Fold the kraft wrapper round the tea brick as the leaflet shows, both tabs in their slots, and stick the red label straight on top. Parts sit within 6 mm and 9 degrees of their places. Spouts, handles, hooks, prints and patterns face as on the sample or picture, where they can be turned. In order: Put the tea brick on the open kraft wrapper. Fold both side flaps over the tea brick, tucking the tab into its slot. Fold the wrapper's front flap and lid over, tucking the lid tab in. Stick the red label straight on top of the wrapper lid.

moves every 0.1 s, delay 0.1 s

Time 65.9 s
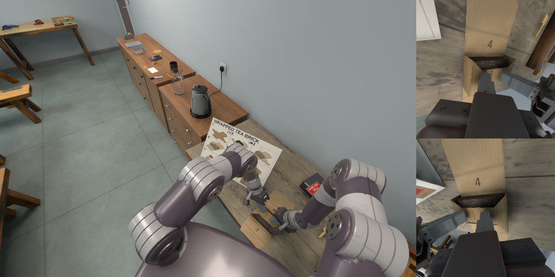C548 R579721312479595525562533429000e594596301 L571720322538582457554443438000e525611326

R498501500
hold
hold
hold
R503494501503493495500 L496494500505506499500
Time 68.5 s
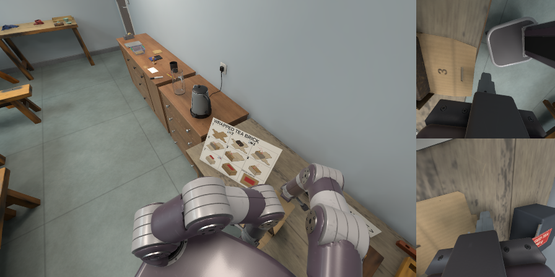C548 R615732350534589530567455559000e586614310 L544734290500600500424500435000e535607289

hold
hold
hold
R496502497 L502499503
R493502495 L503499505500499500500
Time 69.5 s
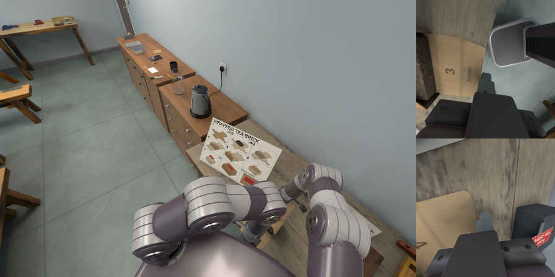C548 R612732348534589531566454559000e585613309 L546734293500600500425500434000e537607291

hold
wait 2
Re502499505 L499499499
R498499498
R497497497 L500499500
R496495497
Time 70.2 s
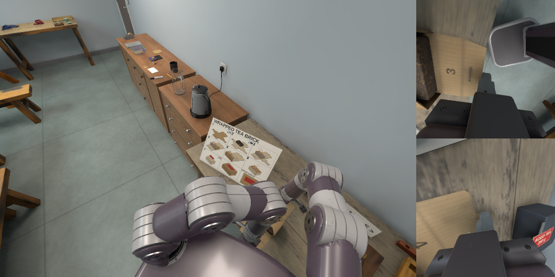C548 R612732348534589531566455559000e585613310 L546734293500600500425500434000e537607291

R496494496
R495495495 L501499501
R495497495 L501499501
R494500495
R494501495 L501499500
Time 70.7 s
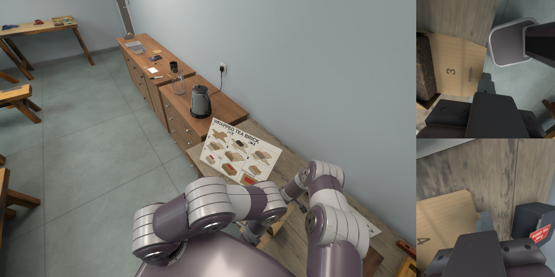C548 R611730347534589531566454559000e584611310 L546734293500600499425499434000e537607291

hold
R498503498 L500499500
R500505500
R499507499
R496506497
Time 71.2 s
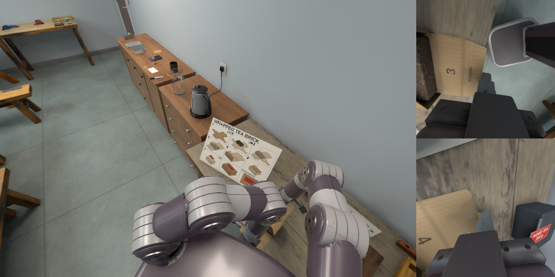C548 R611730347534589531566454559000e585612311 L546734293500600499425500434000e537607291

R494504494 L502499501
R493502494499499503500 L502499502
R494500495499498509500 L502498502
R495498495498497513500 L503496502
R496495495496497516500 L504492502
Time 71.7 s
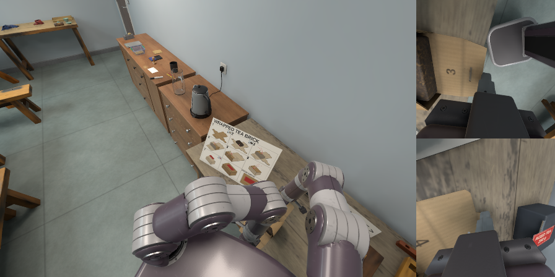C548 R611730347528590532568458560000e588611309 L546734293499600499425499434000e537607291

R497493494492498515500 L504489502
R498490494487500511500 L504487503
R498488497488501508500 L502489502
R499491498492501504500 L500493501
hold
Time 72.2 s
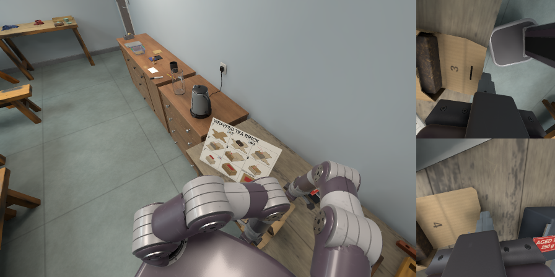C548 R610726345508598517574482565000e591606307 L547729293500600500425500434000e537602291

hold
R498497499495500502500 L501496502
R497496499490500505500 L504493504
R498495500491500504500 L507493506503500497500
R499497500495500502500e500503502 L508494507505500494500e497496497
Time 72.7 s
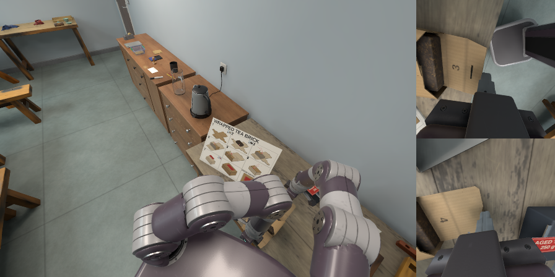C548 R609725345504600507574492566000e591608308 L549727295501600500425500434000e539600292

R499498499 L508494508507501493500
L507494508507502492500
R499498500500500500500 L506498506506504491500
L504503504505504490500
L502509502502503491500
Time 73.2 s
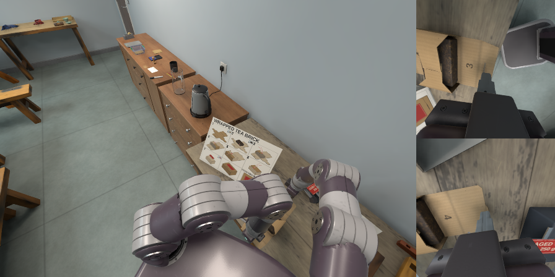C548 R609724345502600505574495567000e591607308 L553725299515598511423518438000e535599290

L501512501499501493500
L501508499495499497500
L500501500492498500500
L501494502490499501500e496494519
Re500501499 L502489503488500501500e503490525
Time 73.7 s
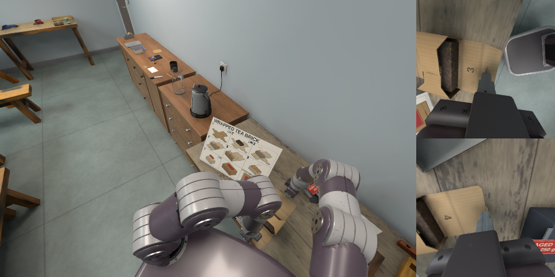C548 R609724345502600505574495567000e591607308 L554728299522598504425519437000e532602295

R499498500 L502486504486500501500
L505484505482500500500
L507483507479501497500
L509483510480501493500
L510486512482501489500
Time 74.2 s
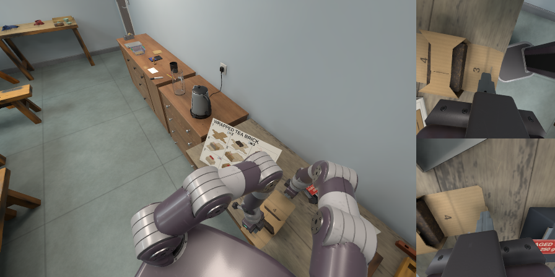C548 R609726345502600505574495567000e591609308 L557722303524594475425502434000e535599315

L511491513484500487500
L511495512486500487500
L509498510487500489500
L506500507489500490500
L503500504493500493500
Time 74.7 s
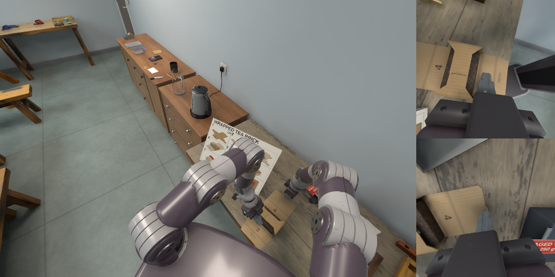C548 R609726345502600505574495567000e591609308 L563719309541578452425499434000e528607328

R499498499 L500500501497500496500
R497494497
R495490495499500501500
R492486492495500504500 L500499500
R489484491491500508500
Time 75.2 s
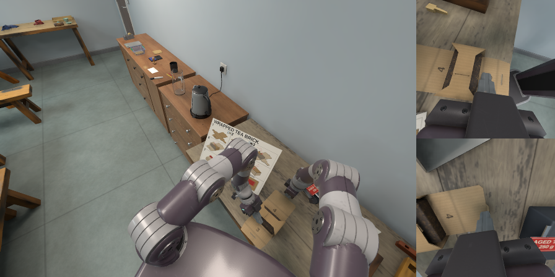C548 R608723344501600503575497567000e591606308 L564720309545573449425500434000e527609330

R487484489491500509500
R486485488493500507500
R485488487495500505500
R484491486496500505500
R485496487496500505500
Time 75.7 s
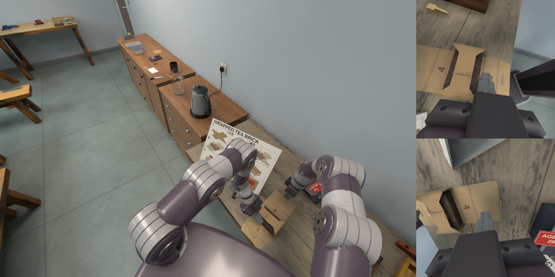C548 R602716338490599491574514566000e591601307 L564720309545573449425500434000e527609330

R487501489495500505500
R490508492494500506500
R492512493494500507500
R490505491497501508500
R486494488500502509500
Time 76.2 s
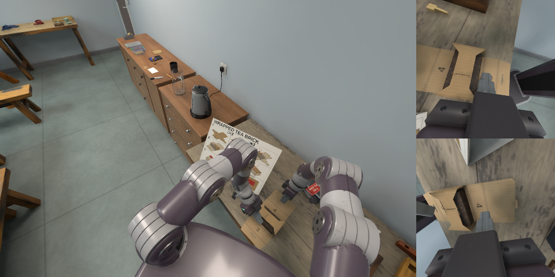C548 R596719333479596482572528564000e592606307 L564720309545573449425500434000e527609329

R482486483503503508500
R478485479505503507500
R475489478507503507500
R474495478507503507500
R476502479506503506500
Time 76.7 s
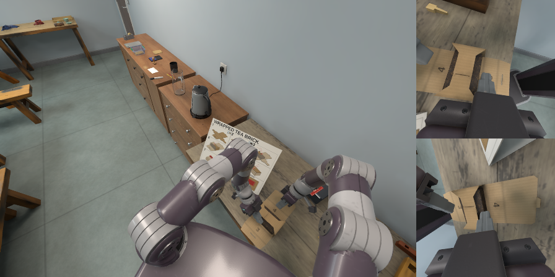C548 R586714324465593491571533563000e593596304 L564720310545573449425500434000e527609330

R479506482505502505500
R485506487
R491504492501501501500
R495502495
hold
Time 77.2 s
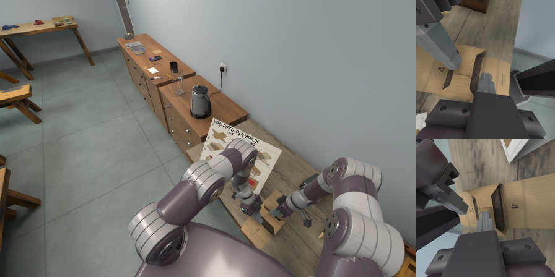C548 R578717317460592497571533562000e593596302 L564720310545573449425500434000e527609330

hold
hold
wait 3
R509499508500499497500 L495499493506500505500
R520500518501499494500 L490500487512500511500
R530500526502499492500 L486503483516500515500
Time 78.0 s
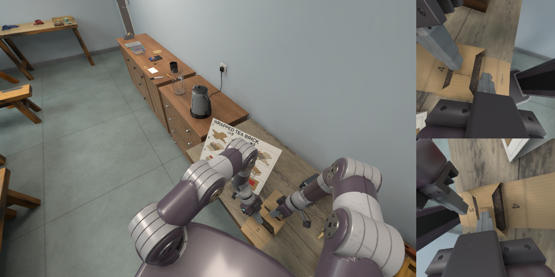C548 R581717319462593497571531563000e594596302 L563720308542578453425500434000e530605325

R536502530502499490500 L484507482518500516500
R539507533503499485500 L483509482520500517500
R539512534505499481500 L481511482520500517500
R538515535507500479500 L477512479519500516500
R538516535508500478500 L473514476517500515500
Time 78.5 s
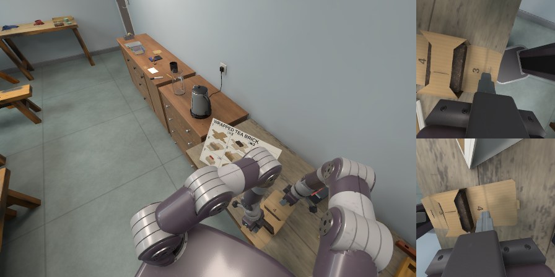C548 R600721336485599502575510566000e593603306 L555724299516597483425500434000e539599304

R536517532508500479500 L473516476513500512500
R530516528507500481500 L477517480509500508500
R518514518505500487500 L485518488
R507513508504500493500 L492517496
R502513502503500496500 L497511499500500501500
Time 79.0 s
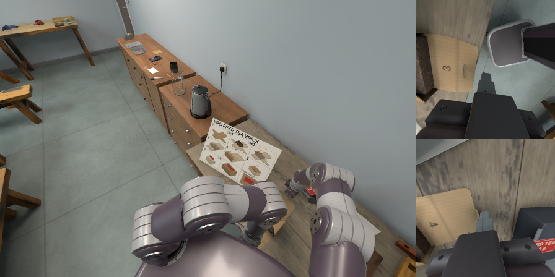C548 R615730350513598513573481565000e591614308 L545733291501600500425500434000e535607289

R499512500
R499506500
hold
hold
hold
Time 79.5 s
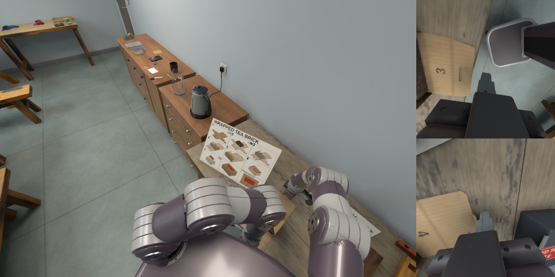C548 R615733350516598515573478565000e591617308 L545735291500600500425500434000e536608289

hold
hold
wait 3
R496501496
R493501494
R490501492500500500500 L500500502
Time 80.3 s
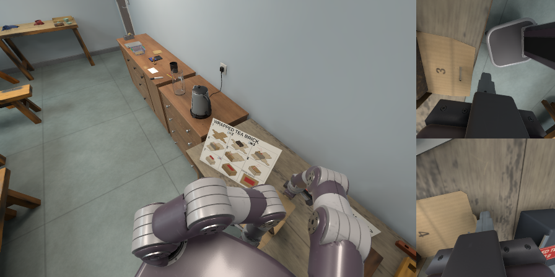C548 R614733349516598515573478565000e590616308 L544735290500600500425500434000e536608289

R489501491 L501500504
R489501490 L502500506
R489500491 L502499506500501499500
L501499503
hold
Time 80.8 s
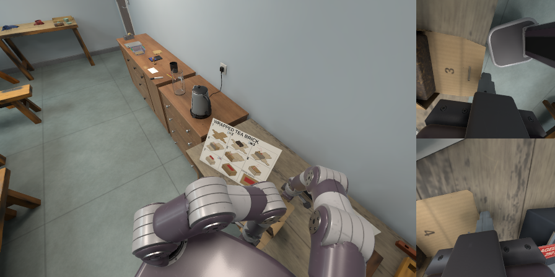C548 R611733346516597515573477565000e588615308 L546735293500600500424500435000e537608291

R497500497
R498500497500501500500
hold
hold
R498500498 L500500500
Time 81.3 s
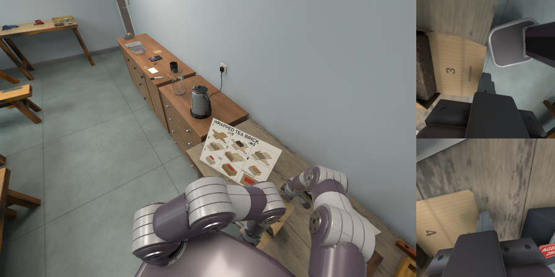C548 R610733346517597515573477564000e588615307 L546735293500600500424500435000e537608291

R497500497499500500500
L500499500
R498500498
hold
hold
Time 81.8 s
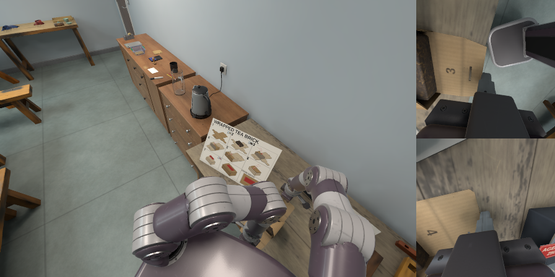C548 R610733346517597515573478564000e588615308 L546735293500600500424500435000e537608291

R498500498 L500499501
hold
R497500497
L500500500
hold
